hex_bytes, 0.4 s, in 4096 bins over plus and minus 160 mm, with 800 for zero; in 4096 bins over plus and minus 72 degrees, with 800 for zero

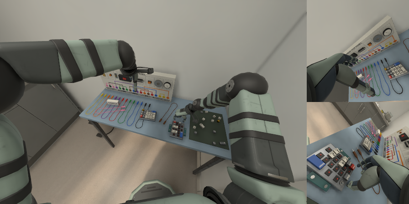R 187 625 403, 11 99 -4, -92 12 36, 32, tips 12 12 104, 13 75 105, 5 36 62, -8 34 55. L -93 324 428, 0 100 0, 13 0 -99, 81, tips 13 10 103, 18 -89 104, 3 -89 105, -11 -90 102. Base. Camera 684, 0 73 68, 100 0 0

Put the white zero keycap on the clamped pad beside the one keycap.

6A23D386A79E83DA8BA5C8008008007FC7F07FD80080080080080080080C800800800800800000800800800800800800800800800800800800800800800
